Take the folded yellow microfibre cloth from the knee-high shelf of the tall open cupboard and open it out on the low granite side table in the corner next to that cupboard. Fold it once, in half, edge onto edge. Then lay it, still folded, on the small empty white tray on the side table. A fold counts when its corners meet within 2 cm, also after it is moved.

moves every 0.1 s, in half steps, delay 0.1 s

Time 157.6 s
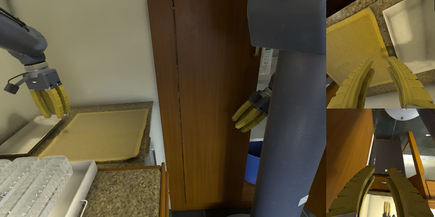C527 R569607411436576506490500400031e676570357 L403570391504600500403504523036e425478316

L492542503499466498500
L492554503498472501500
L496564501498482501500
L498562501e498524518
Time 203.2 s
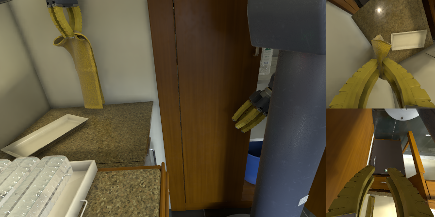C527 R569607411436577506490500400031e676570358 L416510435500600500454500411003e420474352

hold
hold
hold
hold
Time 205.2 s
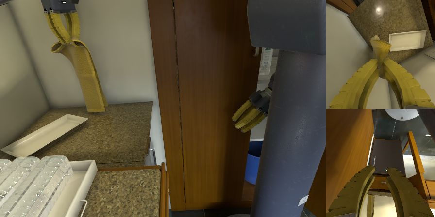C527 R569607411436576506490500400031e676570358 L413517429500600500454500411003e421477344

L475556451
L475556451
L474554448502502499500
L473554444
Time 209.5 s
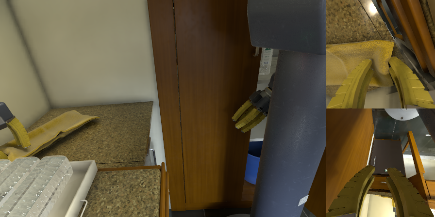C527 R569607411436577506490500400031e676570358 L380581360505599509453510412041e428471308

L495458491
L499440496494500502500
L504428507491500505506
L518418530487500506500
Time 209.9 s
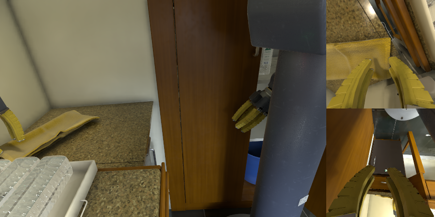C527 R569607411436577506490500400031e676570358 L381570360503600506453507412041e430466304

L531414547487500506524
L545424565
L552434573496500501540
L557442576
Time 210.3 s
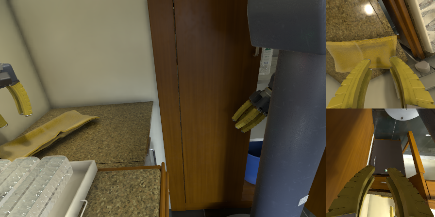C527 R569607411436577506490500400031e676570357 L388554372499600500453500412060e430463303

L554448572499500498530
L543460557
L529472541
L515486520
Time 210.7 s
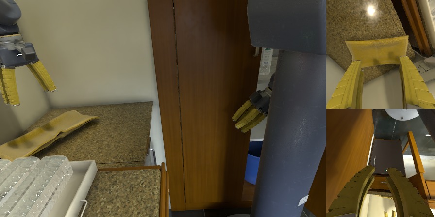C527 R569607411436577506490500400031e676570357 L397545384500600500453500412090e429465307

hold
hold
hold
hold
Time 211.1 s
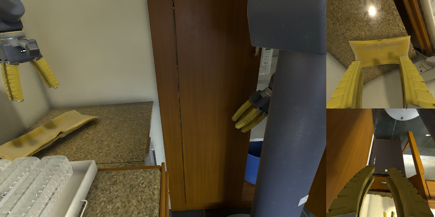C527 R569607411436577506490500400031e676570358 L398545385500600500453500412090e429466307

hold
hold
hold
hold
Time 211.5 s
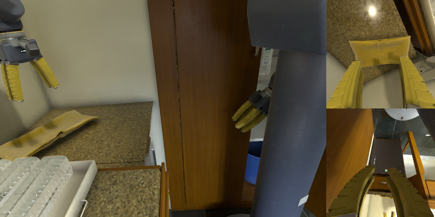C527 R569607411436577506490500400031e676570358 L398545385500600500453500412090e429466307

hold
hold
hold
hold
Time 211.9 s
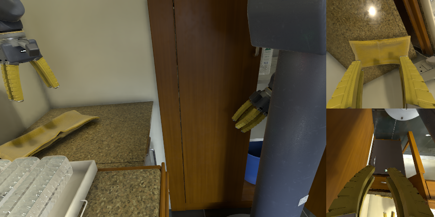C527 R569607411436577506490500400031e676570358 L398545385500600500453500412090e429466307

done
